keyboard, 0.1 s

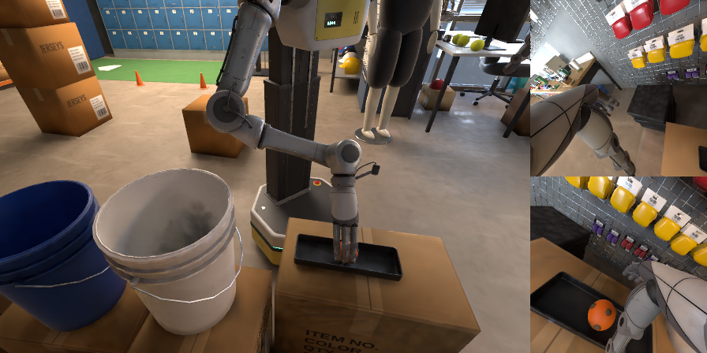R 218 569 482, 11 99 -2, -21 0 -98, 104, tips 6 -31 123, 25 132 122, 7 132 122, -11 133 118. L 504 134 479, 0 100 0, -54 0 84, 104, tips 9 10 133, 25 -112 135, 6 -113 135, -11 -113 131. Camera 1231, -1 59 81, 100 2 0

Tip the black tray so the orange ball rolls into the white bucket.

R> f11 w1 thumb 1 4 1 index 0 -3 3 middle 0 -4 3 ring 0 -3 3
